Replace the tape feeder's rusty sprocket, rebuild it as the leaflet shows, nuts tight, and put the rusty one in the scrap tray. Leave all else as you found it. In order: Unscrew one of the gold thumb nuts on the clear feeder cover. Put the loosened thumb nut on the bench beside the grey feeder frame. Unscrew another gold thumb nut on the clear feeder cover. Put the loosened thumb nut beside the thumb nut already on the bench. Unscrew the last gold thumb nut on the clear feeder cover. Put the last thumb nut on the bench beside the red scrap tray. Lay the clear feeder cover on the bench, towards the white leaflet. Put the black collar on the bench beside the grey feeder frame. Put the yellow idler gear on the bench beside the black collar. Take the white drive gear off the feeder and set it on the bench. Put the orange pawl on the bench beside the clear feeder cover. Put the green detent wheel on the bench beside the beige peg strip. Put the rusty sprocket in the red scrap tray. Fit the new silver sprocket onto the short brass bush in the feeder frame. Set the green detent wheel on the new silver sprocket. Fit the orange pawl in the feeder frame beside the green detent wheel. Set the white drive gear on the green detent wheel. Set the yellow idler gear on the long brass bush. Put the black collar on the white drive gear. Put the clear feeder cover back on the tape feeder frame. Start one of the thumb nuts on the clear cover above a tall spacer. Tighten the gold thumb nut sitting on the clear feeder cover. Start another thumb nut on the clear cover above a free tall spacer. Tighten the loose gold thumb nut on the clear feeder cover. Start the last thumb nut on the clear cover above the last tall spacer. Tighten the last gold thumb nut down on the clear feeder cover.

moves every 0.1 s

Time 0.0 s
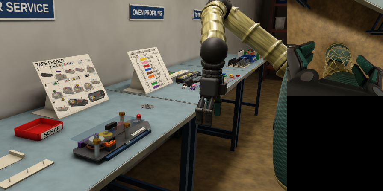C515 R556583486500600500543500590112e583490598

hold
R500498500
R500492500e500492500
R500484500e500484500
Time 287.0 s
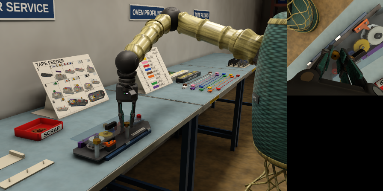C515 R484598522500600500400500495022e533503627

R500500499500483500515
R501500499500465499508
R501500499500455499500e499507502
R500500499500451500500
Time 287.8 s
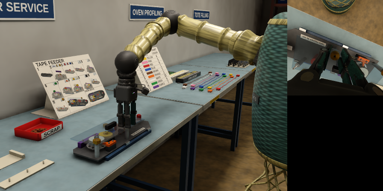C515 R485598522501600500468500405030e532507628

R500500499500449500500
R500500499500449500500
R500500500500449500500e500506502
R500500500500449500500
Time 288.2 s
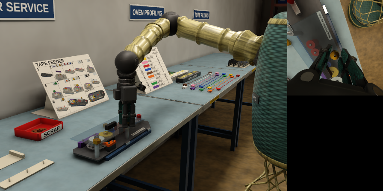C515 R485598522500600501545501410030e532509628

R500500500500449500500
R500499499500450500500e501507504
R500499499500450500500
R500501500500449500500
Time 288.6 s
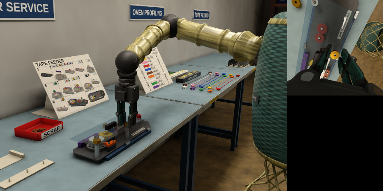C515 R485598522500600501594501467030e532512629

R500500500499449500500
R501500500500449500500e502505504
R500499500500449500500
R500500500500449500500
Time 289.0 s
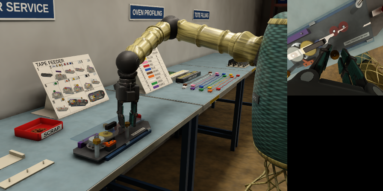C515 R485598522499600500590501543030e532513630

R500500499500450500500e500505501
R500500499500450500500
R500500500500449500500
R500500500500449500500e500504501
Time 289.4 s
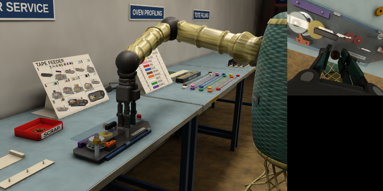C515 R485598522499600500535501594030e533514630

R500500499500449500500
R500500499500449500500
R500499499500449500500e500505501
R500499500500453500500
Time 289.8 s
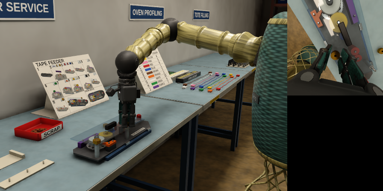C515 R484598522500600499459501591030e532516631

R500500500500459500500
R500500500500473500500
R501500499500489500500
hold
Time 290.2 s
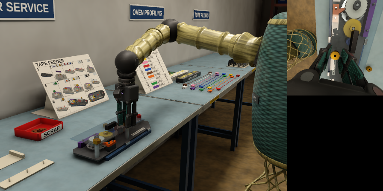C515 R485598522500600499425501567030e532517631

hold
R500500500501516500489
R500500500501533500500e499500499
R500500499500543500500
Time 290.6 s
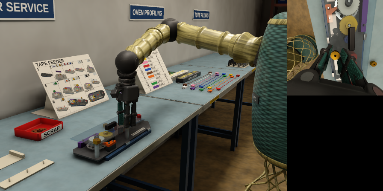C515 R484598522500600500444500583022e532517631

R500500499500549500500
R500500499500551500500e500496499
R500500499500551500495
R500500499500551500500e500498500
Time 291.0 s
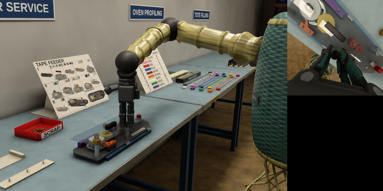C515 R484598522500600500516500599022e532515630

R500500499500551500500
R500500499500551500500
R500500499500550500500e500497499
R500500499500551500500
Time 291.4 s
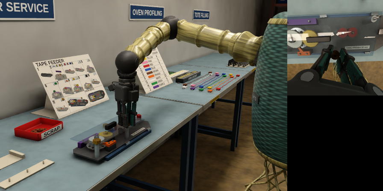C515 R484598522500600500580500560022e532513630

R500500499500551500500e500498500
R500500499500551500500
R500500499500551500500
R500500499500551500500e500497499
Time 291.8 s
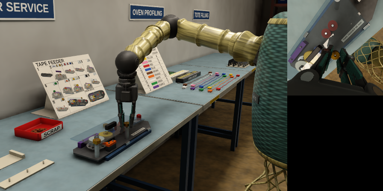C515 R484598522500600500599500486022e532511629

R501500499500551500500
R501500499500551500500
R501500499500551500500e499498498
R501500499500551500500
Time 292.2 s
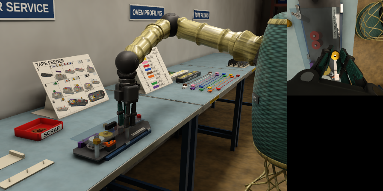C515 R484598522500600500561500421022e532510629

R501500499500551500500
R501500499500551500500
R501500499500551500500
R501500499500550500500e500497499
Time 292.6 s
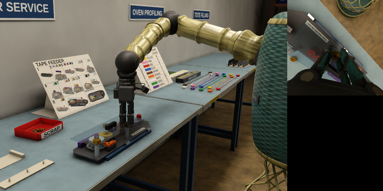C515 R484598522500600500488500401022e532507628

R501500499500551500500
R501500499500551500500
R501500499500551500500e500496498
R501500499500551500500
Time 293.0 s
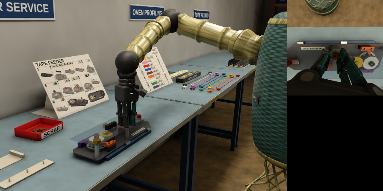C515 R484598522500600500422500438022e532505627

R501500499500547500500
R501501499500541500500
R501500499500528500500
hold
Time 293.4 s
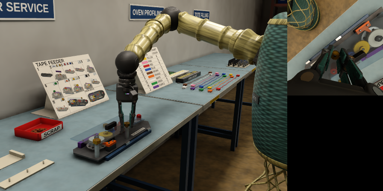C515 R484598522500600500400500493022e532502626

R501500499500502500500
hold
R500500499500500500500
hold
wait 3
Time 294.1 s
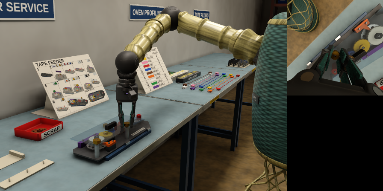C515 R484598522500600500400500495022e532502626

R500500499500483500514
R501500499500465500508
R501500499500455500500e500508503
R500500500500451500500
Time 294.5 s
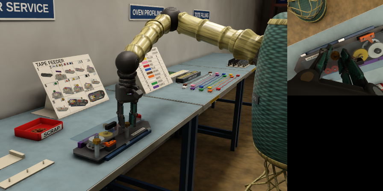C515 R485598522500600500411500454030e532504627

R499500500500450500500
R500500500500450500500e500506502
R500500500500449499500
R500500500500449499500
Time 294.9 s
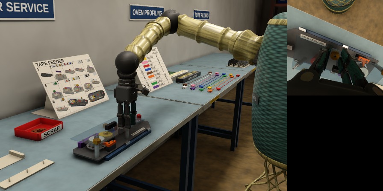C515 R485599522500600500469500405030e532506627

R500500499500449500500e500507503
R501500499500449500500
R501500500500450500500
R500500500499449500500e501506503
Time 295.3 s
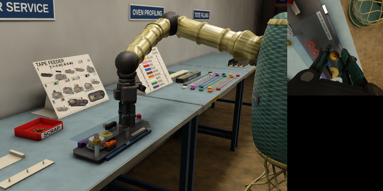C515 R485599522500600501544501410030e532508628

R500500499499449500500
R500500500500449500500
R500499500500449500500e500505501
R500499499500449500500
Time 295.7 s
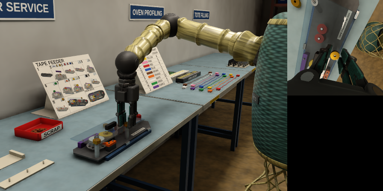C515 R485598522500600500595500468030e532511629

R500500500500450500500e500506502
R500501500500450500500
R500501500500449500500
R500499499500449500500e501505503
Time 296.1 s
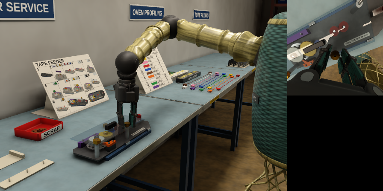C515 R484599522500600500590500543030e532513630

R500499499500449500500
R500500500500449500500
R500500500500450500500e500505501
R501500499500450500500
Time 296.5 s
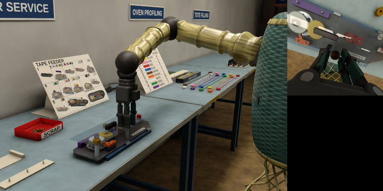C515 R484598522500600500535500594030e532515630

R500500499500449500500
R500499500500449500500e500505501
R500499500500449500500
R500500500500453500500
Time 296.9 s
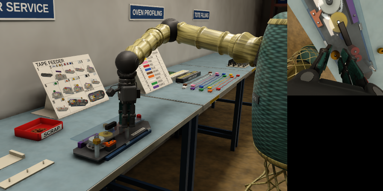C515 R485598522500600500459500591030e532516631

R500501499500459500500
R500500499500473500500
R500500500500489500500
hold
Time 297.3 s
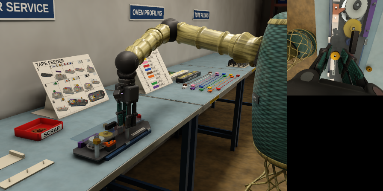C515 R484599522500600500425500567030e532516631

R501500500500500500500
R501500499500500500489
R500500499500512500500e500501500
R500500499501528500500
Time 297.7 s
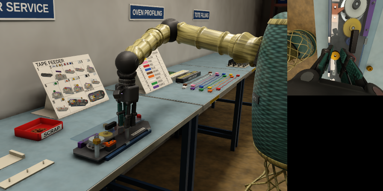C515 R484599522500600500430500572022e532517631

R500500499500540500500e500499500
R500500499500547500500
R500500499500551500495
R500500499500551500500e500498500
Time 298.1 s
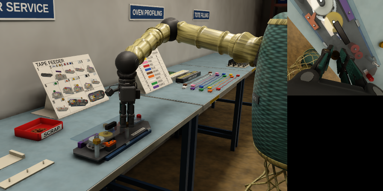C515 R484599522500600500491500600022e532515630

R500500499500550500500
R501500499500551500500
R501500499500551500500e500497499
R500500499500551500500
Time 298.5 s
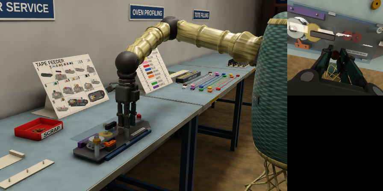C515 R484599522500600500563500578022e532514630

R500500499500551500500
R500500499500551500500e500499500
R500500499500551500500
R501500499500551500500
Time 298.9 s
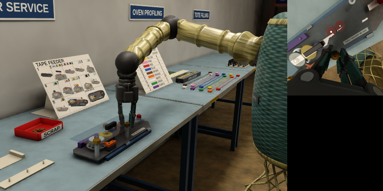C515 R484599522500600500599500511022e532512630

R500500499500551500500
R500500499500550500500e500497499
R500500499500551500500
R500500499500551500500
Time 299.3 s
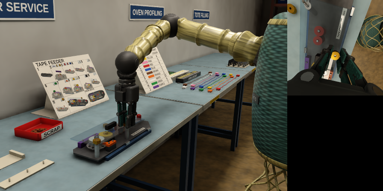C515 R484599522500600500579500438022e532510629

R500500499500551500500e500496499
R500500499500551500500
R500500499500551500500
R500500499500551500500e500496499
